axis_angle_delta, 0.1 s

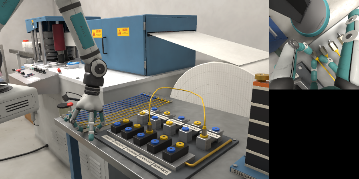R 315 -155 806, -24 9 -97, 90 -35 -26, 28, tips 0 -21 133, 113 -37 129, 13 18 132, -13 18 132, -111 -36 131. Base. Camera -289 -756 1189, 82 50 -26, 51 -86 -3

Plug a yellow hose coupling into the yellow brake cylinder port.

position: 0.0 0.0 0.3; rotation: -0.16 0.99 0.01 0.2; gripper: 2.0; thumb: 0.0 0.4 0.0; index: 0.1 0.0 0.0; middle: -0.3 -0.4 0.0; ring: 0.3 -0.4 0.0; little: -0.2 -0.1 -0.2
base: 0.0 0.0 0.0
